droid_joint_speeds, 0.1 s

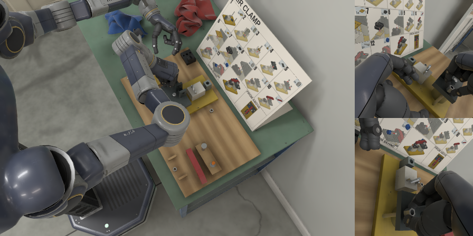R joints -12 69 -90 70 38 -104 103, 466 56 119, -9 -19 -98, 91 -42 0, 1, tips 15 35 124, 16 58 125, 6 45 63, -10 42 56, -22 42 51. L joints 45 52 -66 44 116 -83 -29, 517 174 139, -49 -74 -46, -83 56 0, 51, tips 15 -14 124, 23 -79 125, 7 -80 126, -10 -40 65, -21 -39 59. Torso joints 697. Base. Camera 267 -411 1049, 16 33 -93, 88 -48 -2

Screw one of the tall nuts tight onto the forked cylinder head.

[0.15, 0.01, -0.06, 0.23, -0.01, 0.15, -0.25, 1.00, -0.008, -0.080, 0.030, -0.010, 0.070, 0.030, 0.000, 0.000, 0.000, 0.000, 0.000, 0.000, 0.000, 0.000, 0.000, 0.00, 0.00, 0.00, 0.00, 0.00, 0.00, 0.01, 0.48, 0.000, 0.000, 0.000, 0.000, 0.000, 0.000, 0.000, 0.000, 0.000, 0.000, 0.000, 0.000, 0.000, 0.000, 0.000, -0.001, 0.000, 0.000, 0.00]
